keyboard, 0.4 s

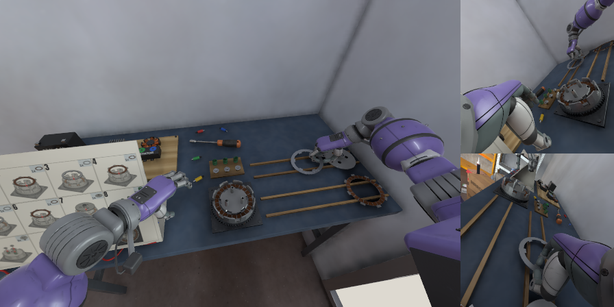R 350 510 423, 2 100 -2, -98 2 21, 3, tips 18 34 106, 18 59 109, 7 44 66, -10 42 59. L -140 426 222, 18 92 34, -44 39 -81, 70, tips 15 -4 125, 21 -89 125, 4 -89 125, -12 -90 122. Base. Camera 539, 0 74 68, 100 0 0

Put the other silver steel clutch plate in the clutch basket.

R> a36 r44 s19 k4 j3 x3 thumb 0 1 1 index 1 -2 0 middle 0 0 -1
